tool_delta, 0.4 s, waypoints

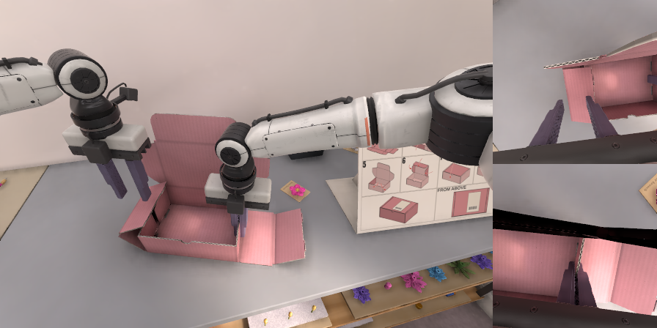R -16 485 318, 0 100 0, 99 0 -14, 3. L -251 375 341, -1 100 1, 99 1 -12, 46. Base. Camera 500, 0 65 76, 100 0 0

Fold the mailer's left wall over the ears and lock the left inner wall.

R498500517500499500498 L505486510498499500460 B500500500
